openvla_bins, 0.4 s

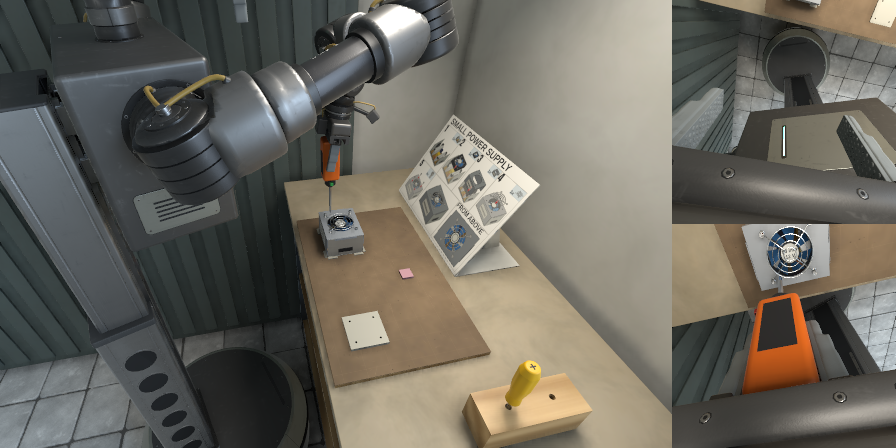R -18 -156 919, -17 80 58, 23 60 -77, 42. L -177 -401 685, -1 79 62, 20 61 -77, 110. Base. Camera 703, 1 -79 -62

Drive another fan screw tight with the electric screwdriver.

119 124 133 127 130 130 69 128 128 128 128 128 128 255 128 128 128
